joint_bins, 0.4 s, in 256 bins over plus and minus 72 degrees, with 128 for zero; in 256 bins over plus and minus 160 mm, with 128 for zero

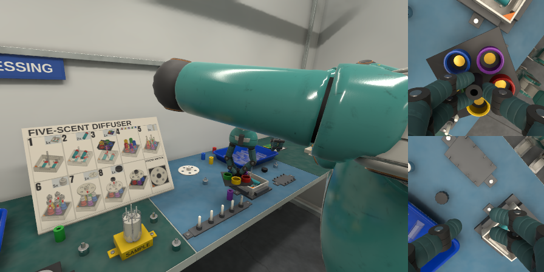R joints 101 70 -95 106 -79 73 97, 450 -240 163, 1 0 -100, -72 69 0, 29, tips 0 -24 145, 12 22 146, -12 22 146. L joints 96 40 -81 104 -91 82 -68, 414 31 141, 5 1 -100, -88 -47 -5, 5, tips 0 13 145, 12 -10 147, -12 -8 146. Torso joints 484. Base. Camera 17 524 436, 73 -62 -28, -63 -77 5

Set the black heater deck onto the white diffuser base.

118 141 125 126 125 123 107 60 128 128 128 128 128 128 128 128 128 134 117 132 132 131 127 69 0 128 128 128 128 128 128 128 128 128 129 128 128 128
